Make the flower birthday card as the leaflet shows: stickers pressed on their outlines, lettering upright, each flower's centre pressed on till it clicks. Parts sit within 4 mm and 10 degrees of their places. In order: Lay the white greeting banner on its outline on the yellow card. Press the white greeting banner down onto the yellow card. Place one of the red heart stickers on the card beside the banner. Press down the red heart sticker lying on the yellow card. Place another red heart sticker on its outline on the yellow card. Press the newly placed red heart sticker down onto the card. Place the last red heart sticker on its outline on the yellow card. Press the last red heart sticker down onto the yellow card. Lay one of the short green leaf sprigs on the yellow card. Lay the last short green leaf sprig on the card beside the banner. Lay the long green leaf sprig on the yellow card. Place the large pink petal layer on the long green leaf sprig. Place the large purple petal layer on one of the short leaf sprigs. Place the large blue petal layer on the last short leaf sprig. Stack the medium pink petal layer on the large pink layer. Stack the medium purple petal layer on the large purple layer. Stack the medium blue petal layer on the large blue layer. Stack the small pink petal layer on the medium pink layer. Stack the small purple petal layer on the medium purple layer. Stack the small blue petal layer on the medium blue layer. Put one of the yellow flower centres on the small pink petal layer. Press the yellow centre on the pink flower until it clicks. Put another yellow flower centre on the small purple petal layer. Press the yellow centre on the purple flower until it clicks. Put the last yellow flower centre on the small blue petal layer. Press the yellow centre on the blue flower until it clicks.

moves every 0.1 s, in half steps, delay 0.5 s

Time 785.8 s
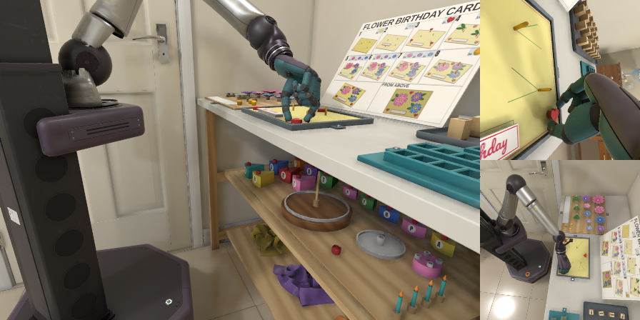C518 R530525403479582448591496458014t515526624i515567626m507543575r490540566l479539560e449427460

hold
hold
hold
hold
hold
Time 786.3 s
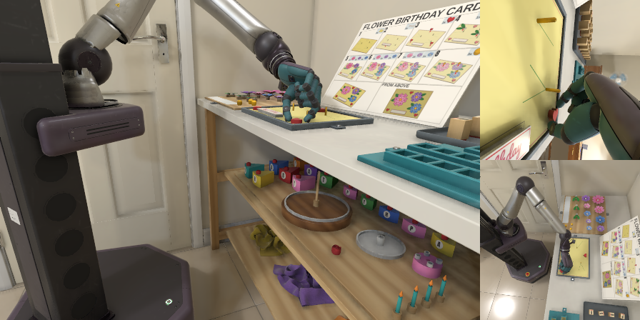C518 R530525403472569433591497459014t515526624i515567626m507543575r490540566l479539560e452433466

R497500497
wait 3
Rt500505500i501493500
hold
Rt500505500i501493500
R498500499t501502500i501496499m500500499
Rt501503499i500495498m500500498r500500498l500500499
Ri500496498m500500497l500500498
Rr500500497
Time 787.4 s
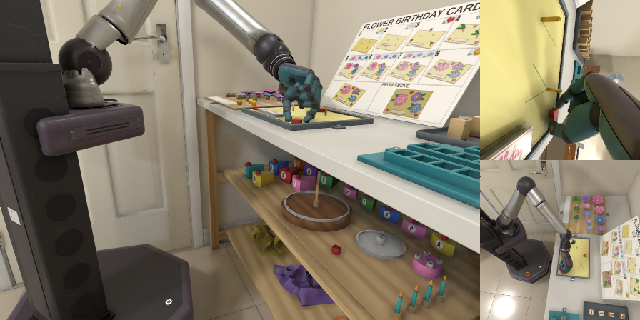C518 R530525403472568433591497459010t514528625i515563626m507543575r490540566l479539560e452433466

Rm500500498r500501498l500500498
hold
hold
R498496499
R498492499
R499482497
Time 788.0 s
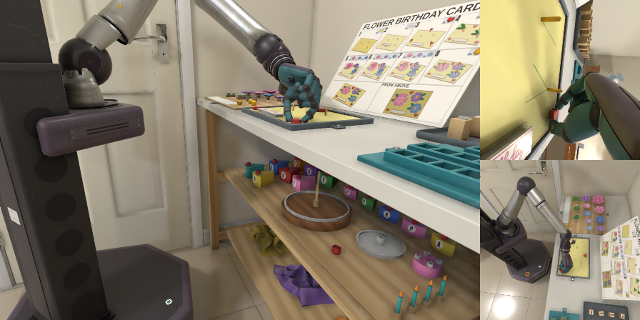C518 R530525403472568432591497459010t514528624i515562626m507543571r490541563l478539557e452433467

R498472499
R497466501505498498500
R498466505509494495500
R497468512514488493500
R497472516519484491500
R497478521526480490500
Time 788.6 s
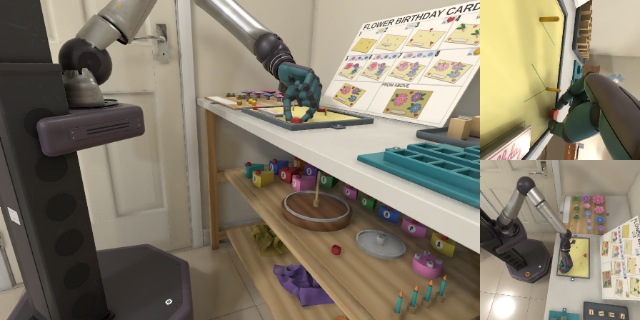C518 R530524403472568432591497459010t515528624i515562625m507543571r490541563l478539557e451431466

R497488521528478491500
R499494522530476491500
R498496523533476490500
R498496523532474492500
R497496523534476493500
